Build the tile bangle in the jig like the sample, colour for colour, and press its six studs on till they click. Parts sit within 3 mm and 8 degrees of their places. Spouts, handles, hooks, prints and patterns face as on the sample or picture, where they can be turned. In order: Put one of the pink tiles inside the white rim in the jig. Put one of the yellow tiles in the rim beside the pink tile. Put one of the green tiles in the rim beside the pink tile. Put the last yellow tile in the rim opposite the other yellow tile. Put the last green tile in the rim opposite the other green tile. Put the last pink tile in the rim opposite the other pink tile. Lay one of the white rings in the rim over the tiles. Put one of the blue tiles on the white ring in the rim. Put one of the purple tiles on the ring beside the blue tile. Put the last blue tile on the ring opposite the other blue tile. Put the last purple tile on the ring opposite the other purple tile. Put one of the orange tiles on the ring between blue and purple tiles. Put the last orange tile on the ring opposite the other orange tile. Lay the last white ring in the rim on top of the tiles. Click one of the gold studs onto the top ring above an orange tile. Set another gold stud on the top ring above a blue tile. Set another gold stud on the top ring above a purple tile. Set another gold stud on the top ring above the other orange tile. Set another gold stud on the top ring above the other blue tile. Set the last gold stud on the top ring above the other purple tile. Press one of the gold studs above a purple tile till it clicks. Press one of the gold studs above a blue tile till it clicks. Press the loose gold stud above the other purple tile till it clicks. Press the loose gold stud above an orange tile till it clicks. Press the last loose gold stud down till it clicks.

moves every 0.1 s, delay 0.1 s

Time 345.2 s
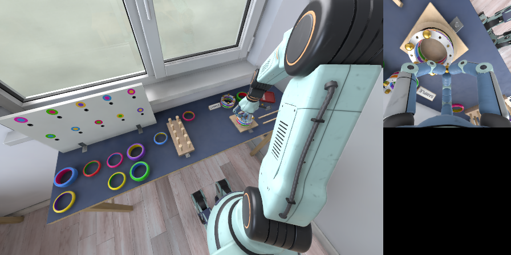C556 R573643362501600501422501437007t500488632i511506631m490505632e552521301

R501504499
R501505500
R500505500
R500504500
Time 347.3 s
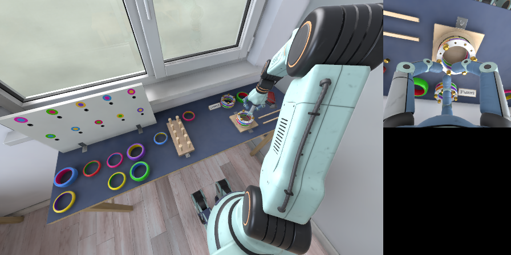C556 R586639372500600500400500502021t500482632i516509632m484509632e559526307

R528500524500542500500
R528500524500543500500
R527501523500542500500
R527501523500542499500
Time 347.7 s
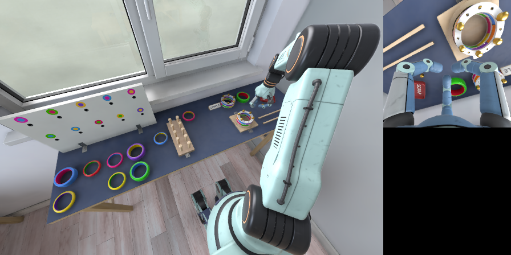C556 R599639383500600499421500562021t500482632i516509632m484509632e566534315

R528500524500542499500
R527502524500541500500
R526504522500540500500
R524510520500537499500
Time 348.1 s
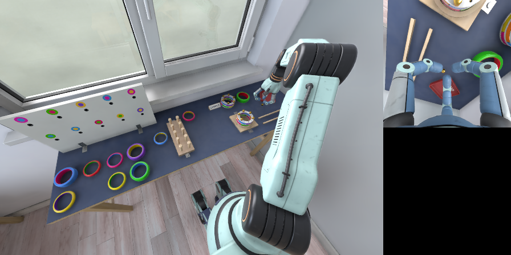C556 R611639393500600499472501596021t500482632i516509632m484509632e574545322

R521516518501533499500
R516522514501525500500
R511525509500516500500
R506521505500508499500
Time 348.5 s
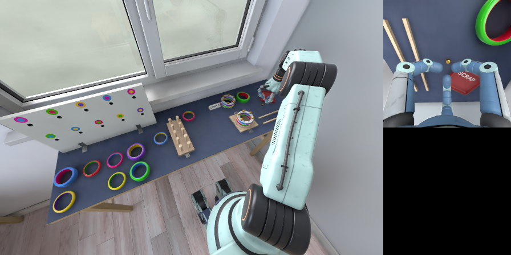C556 R620646401499600499521501598021t500482632i516509632m484509632e581559327

R502514502501503499500
R500507501
hold
hold
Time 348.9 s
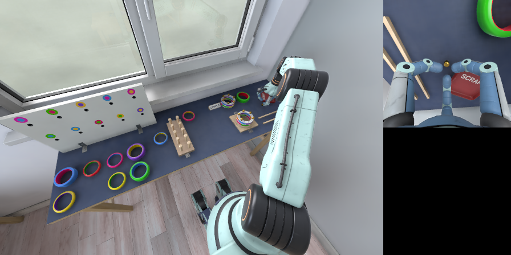C556 R622653402500600499529501596021t500482632i516509632m484509632e583564329

hold
hold
R500504500
R500509500
R499512500
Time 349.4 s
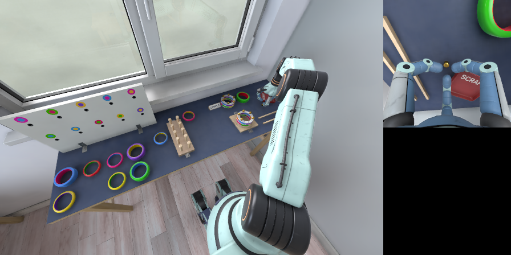C556 R622654402500600500529500596021t500482632i516509632m484509632e583565329

R499511500
R500509500
R500507500
R500504500
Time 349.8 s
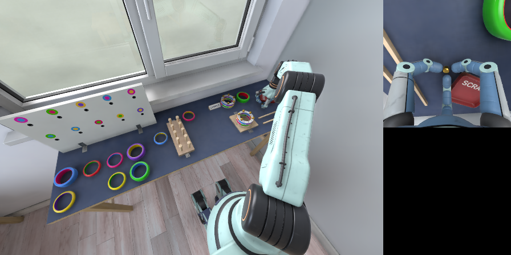C556 R621658402500600500529500596021t500482632i516509632m484509632e583567330

hold
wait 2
Rt500505500i496498500m504498500
hold
Rt500505500i496497500m504498500
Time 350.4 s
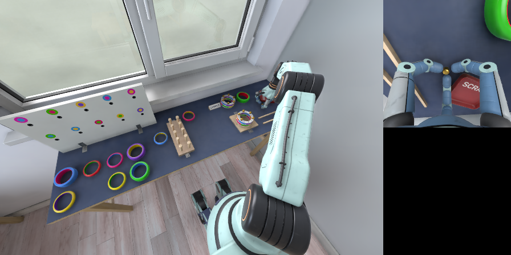C556 R621659402500600500529500596017t500484632i514508633m485508633e583567330

Rt500504500i496497500m504498500
Rt500504500i496497500m504498500
Rt500499500i499500500m501500500
Rt500501498i496498497m504498497
Rt500504496i493496494m507496494
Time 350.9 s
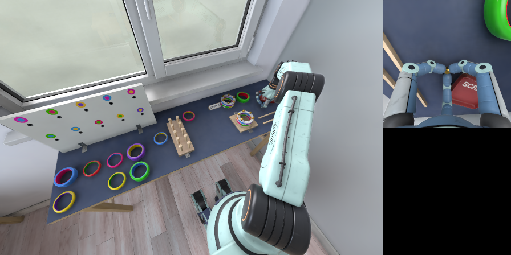C556 R621659402500600500529500596009t500488633i511506633m488507633e583567330

Rt500507496i491495493m509495493
Ri493496494m507495494
Rt500505497i493496495
Rm507495495
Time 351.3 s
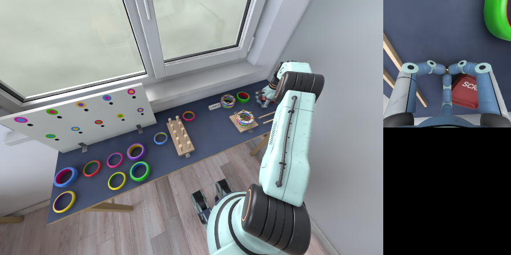C556 R621659402500600500529500596007t500488632i509505631m490506632e583567330

hold
hold
R500495500
R500488500
R500481499
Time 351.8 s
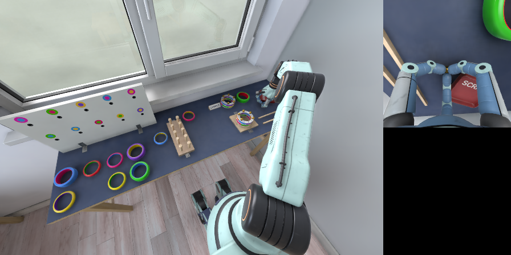C556 R621657402500600500529500596007t500488632i509505632m490505632e583567330

R499477498500501500500
R496474495500502500500
R493474492500503500500
R487475486500506500500
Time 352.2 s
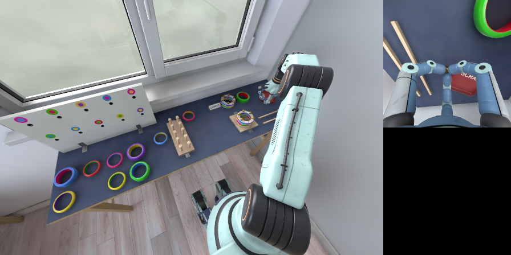C556 R620647400500600500530500595007t500488632i509505631m490506632e581560328

R482478479499508501500
R477483473499510501500
R473489469499513500500
R470494464499514500500
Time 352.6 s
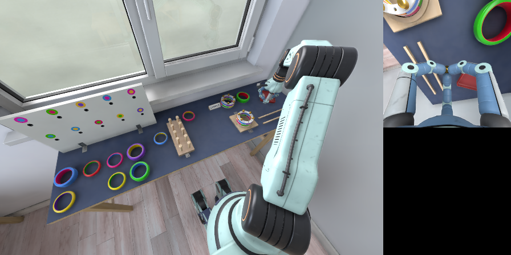C556 R612639391500600500543500590007t500488632i509505631m490506632e575545321

R468498462500515500500
R468499462500515500500
R468500462499515500500t500506496i494496496m506495495
R469502464499514500500
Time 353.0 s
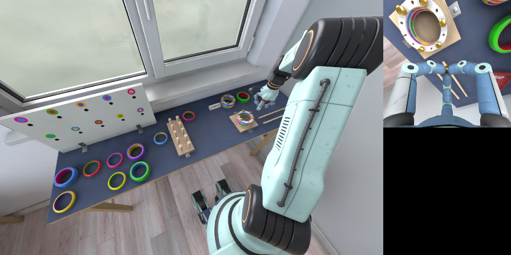C556 R598637375500600501562499578007t500488632i509505631m490506632e565530310

R471503466499513501500
R475505470499512501500
R479508475499510500500
R487510484499506500500
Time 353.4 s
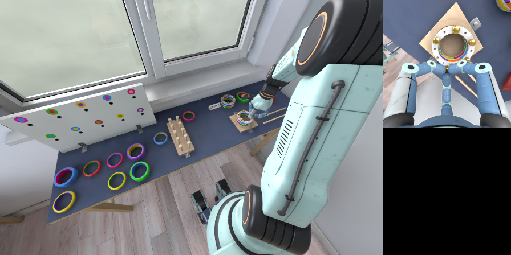C556 R586639361500600500576500565007t500488632i510505632m489505632e558521301

R493509492499503501500
R498505498
R500502500
R500500500
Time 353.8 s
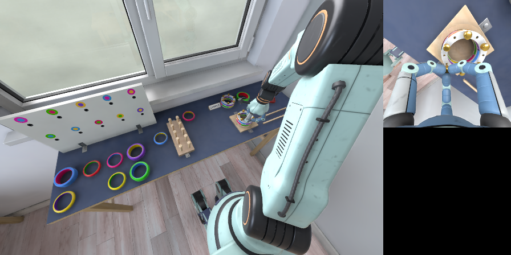C556 R583642357499600499579501561007t500488632i510505632m489505632e556520300

hold
R500500500
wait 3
R499501500501500499500
R498502501m508497495
R498503501
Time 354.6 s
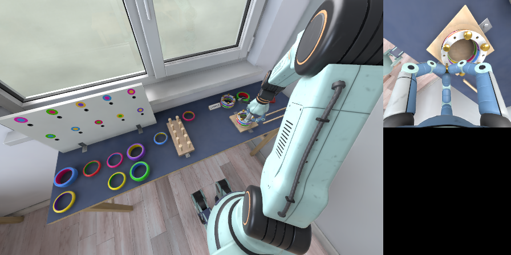C556 R582643357500600500579500562007t500488632i510505632m489505632e556520300

R499505501
R500506500
R500505500
R500500500
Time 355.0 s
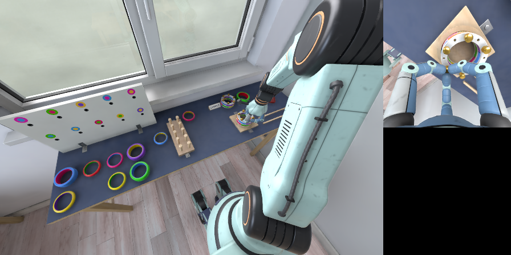C556 R582644358500600500579500562007t500489632i510505632m489505632e556521301

hold
hold
hold
hold
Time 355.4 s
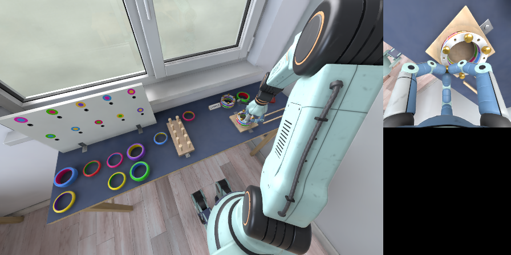C556 R582644358500600500579500562007t500489632i510505632m489505632e556521301

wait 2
R500501500
R500502499
R500503499500500499500
R500503500
hold
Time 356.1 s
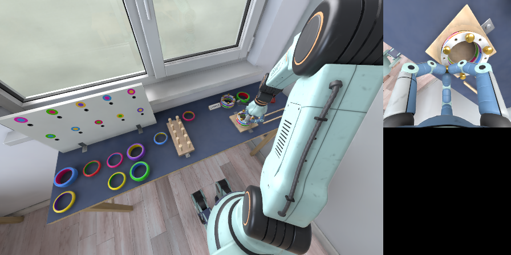C556 R582645357501600500579499562007t500489632i510505632m489505632e556521301

hold
Rt500504497i494496495m507498496
R500499500t500502499i498499499m503499499
Rt500499500i501500500m499500500
R500499500t500497500i503502500m497502500
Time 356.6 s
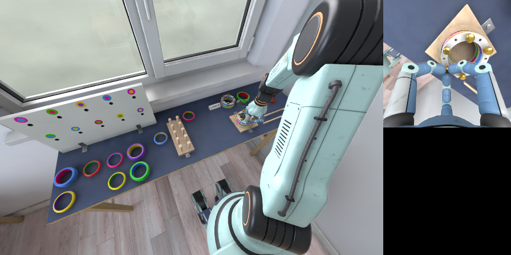C556 R582645357501600500579499562007t500489632i510505632m489505632e556521301

R500498500t500496500m496502500
R500496500500500501500i503502500m497502500
R500495500t500498500i502502500
R500496500m500501500
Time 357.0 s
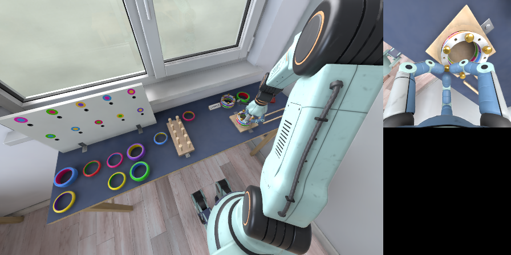C556 R582644357501600500579499562014t500485632i513507632m486507632e556521301

Rt500499501
R500499501m500501501
hold
hold
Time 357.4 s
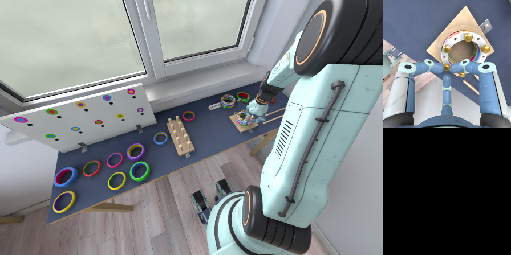C556 R582643358500600500579500562016t500484633i514508632m486508632e556520300

hold
Rt500505500i496498501m505498500
hold
Rt500505500i496498500m505497500
Rt500505500i495497500m505497500
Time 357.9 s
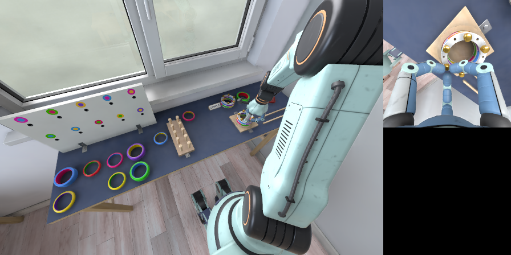C556 R582643358500600500579500562009t500488633i511506633m489506633e556520300

Rt500505500i495497500m505497500
Rt500505500i495497500m505497500
Rt500501500i498499499m502499499
Rt500503498i496498497m504497497
Ri495497496m505497496
Rt500504498
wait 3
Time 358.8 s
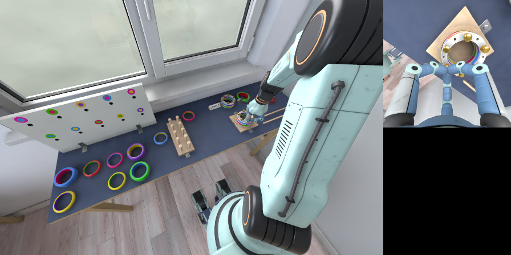C556 R582643358500600500579500562000t500493633i507504633m493504634e556520300

R500502500
R500505500
R499507500
R499510500t500503498
R500515500t500508494i489493491m512493491
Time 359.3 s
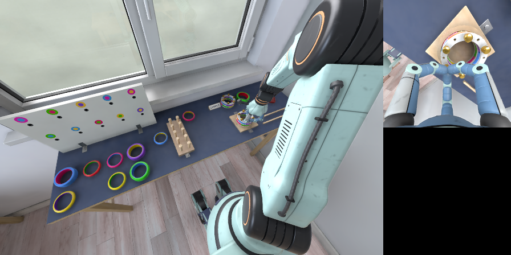C556 R582644358500600500579500562000t500493633i507504633m493504633e556521301

R500517500t500506496i491495494m509494494
R500518500t500504499i494496497m506496498
R499517500
hold
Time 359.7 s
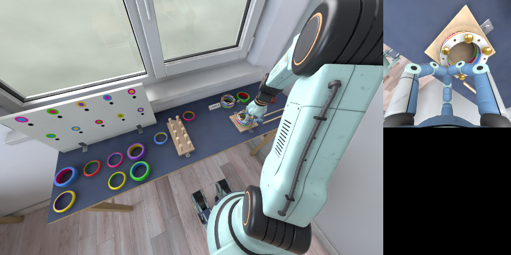C556 R582645359501600501579499562000t500493630i507504630m494504630e557521303

R499511500
R499506500
R499500500
R500496501
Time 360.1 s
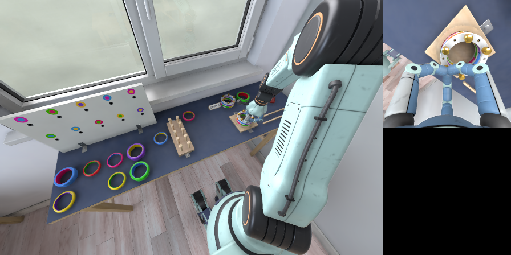C556 R582645358500600501579499562000t500493631i507503632m494504631e556521302

R504494510t500504498
R508494520t500505497i493496495m506496496
R510497525i492496494m507496495
R510499525t500506496m508495494
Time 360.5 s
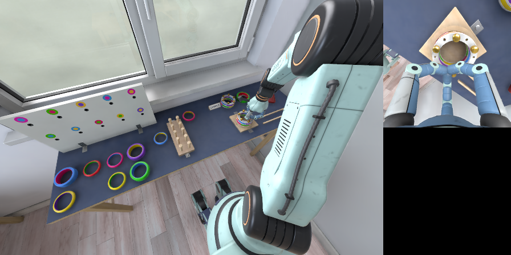C556 R584643364500600500579500562000t500493633i507503633m494503633e557522303

R510502524t500507496i491495493
R509503523500499500500t500507495i490495492m509494493
R506506514t500508495i490494492m510494493
R502508505t500504498i494497496m505497497
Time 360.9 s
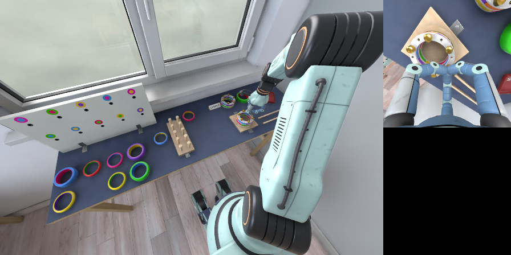C556 R588644374500600500578500562000t500493633i506504633m495504632e560528310

R500510500t500502498i497498497m503498498
R500514499t500504498i494497496m505497497
R500516499
R500518499
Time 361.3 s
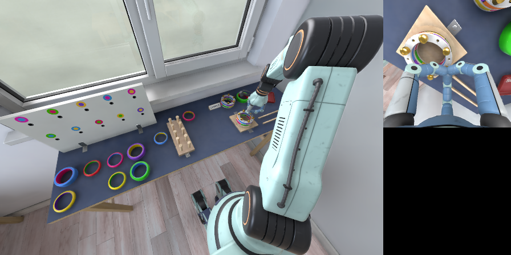C556 R589645375500600501578499562000t500493631i507504631m494504631e561530312

Ri494497498
hold
R500512499
R500506499
R500501499
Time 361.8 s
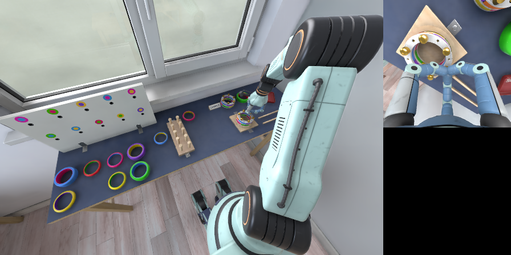C556 R589645374501600500578499562000t500493631i507504631m494504631e561530312

R498496500
R491494503
R483494507t500505497i493496495m506496496
R479498508i492496494m507495495
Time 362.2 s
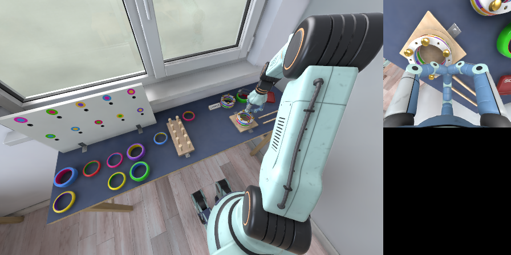C556 R586643375500600500578500562000t500493633i507504633m494504633e560529311

R479502508t500506496i492495494m508495495
R487506505i491495493m508495494
R496508502t500507495m509494493
R500511500i490494492m510494493
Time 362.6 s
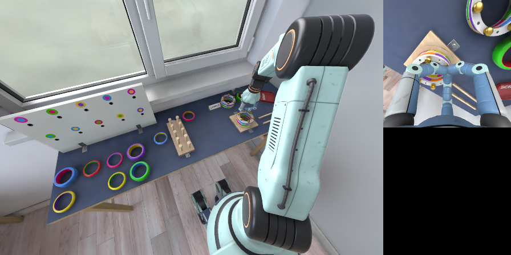C556 R579644378500600500578500562000t500494633i506504633m495504632e557530312

R500514500t500505497i493496495m507495496
R500516499t500504498i494497496m505496497
R500518499i494497497
R500518499
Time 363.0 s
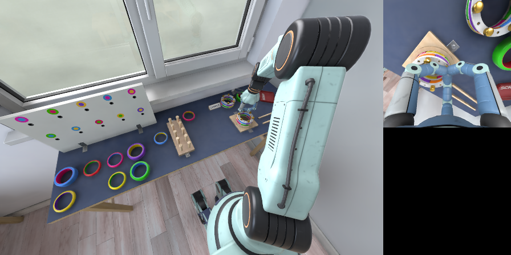C556 R579645379501600501578499562000t500493630i507504631m495504630e557530313

R500517499t500504500
R500512499
R500506499
R500500499
R500496499
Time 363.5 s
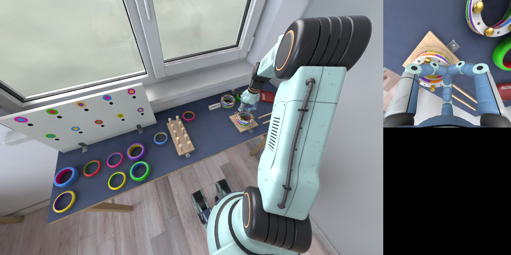C556 R579645378500600500578500562000t500493631i507504632m495504631e557530312

R500496500
Rt500505497i493496495m506496496
Ri492496495m507496496
Rt500506496i492495494m508495495
R499500499i491495493m508495494
R493498493t500507495i490495492m509494493
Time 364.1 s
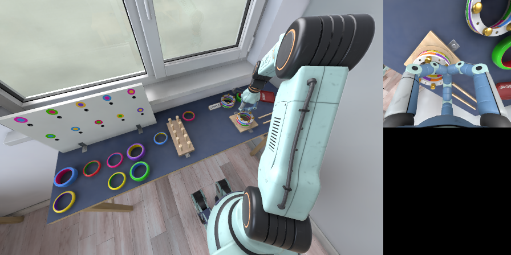C556 R579644378500600500578500562000t500493633i507503633m495504633e557529312

R485496488m510494493
R482498486t500504498i495497496m505497497
R483502487t500502498i497498497m503498498
R490506492
